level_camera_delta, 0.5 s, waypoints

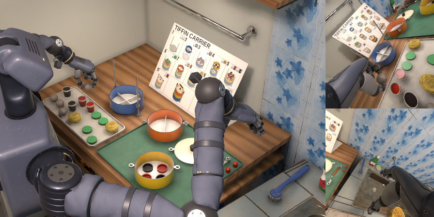R 192 939 1049, 0 100 0, 88 0 47, 96, tips 15 -12 123, 21 106 124, 4 106 125, -13 107 122, -28 104 102. L -324 1237 1691, 4 100 0, -100 4 -8, 15, tips 15 -26 124, 15 -69 125, 6 -44 66, -9 -40 58, -21 -40 53. Base. Camera 1332, -1 63 78, 100 1 0

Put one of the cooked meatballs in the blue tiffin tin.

R500500500 L619498452499518499485t501489498i501511498m500499497r499498498l500498497 B500500500
